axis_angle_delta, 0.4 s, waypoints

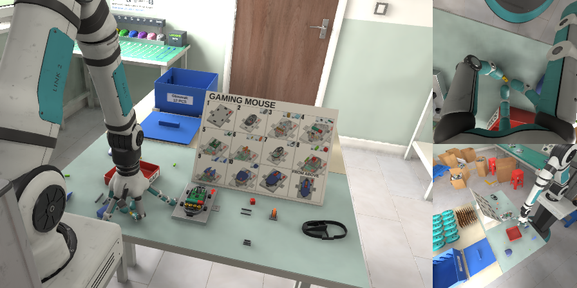R 415 4 2, 0 0 -100, 62 78 0, 23, tips 0 -19 132, 111 -36 131, 11 16 133, -11 16 132, -112 -37 130. Base. Camera -242 -345 659, 85 16 -50, 22 -97 7

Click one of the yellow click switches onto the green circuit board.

position: -0.1 0.1 -0.1; rotation: -0.08 -0.91 -0.40 0.1; gripper: 2.1; thumb: 0.0 0.0 0.0; index: 0.2 -0.1 -0.1; middle: -0.1 -0.2 -0.1; ring: 0.1 -0.1 0.0; little: -0.1 0.0 -0.1
base: 0.0 0.0 0.0
